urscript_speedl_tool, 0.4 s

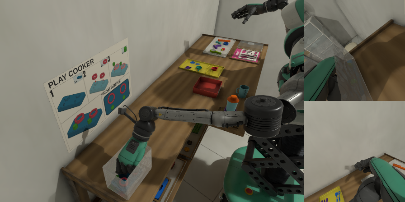R 508 344 1279, -76 64 -13, -24 -10 96, 96, tips 15 -12 123, 21 106 124, 4 106 125, -13 107 122, -28 104 102. L -89 636 455, -5 100 4, 54 -1 84, 2, tips 18 -34 106, 18 -58 108, 7 -44 68, -10 -40 60, -21 -39 55. Base. Camera 650, 0 60 80, 100 0 0

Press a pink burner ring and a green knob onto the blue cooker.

speedl(in_tool([0.000, 0.000, 0.000, 0.00, 0.00, 0.00]), a=5) # right
rq_move(0) # right
set_thumb([0.000, 0.000, 0.000]) # right
set_index([0.000, 0.000, 0.000]) # right
set_middle([0.000, 0.000, 0.000]) # right
set_ring([0.000, 0.000, 0.000]) # right
set_little([0.000, 0.000, 0.000]) # right
speedl(in_tool([0.001, 0.001, -0.015, 0.00, 0.00, 0.00]), a=5) # left
rq_move(255) # left
set_thumb([0.000, 0.000, 0.000]) # left
set_index([0.000, 0.003, 0.000]) # left
set_middle([0.000, 0.000, -0.006]) # left
set_ring([0.000, -0.002, -0.003]) # left
set_little([-0.002, -0.003, -0.006]) # left
set_base([0.000, 0.000, 0.000])
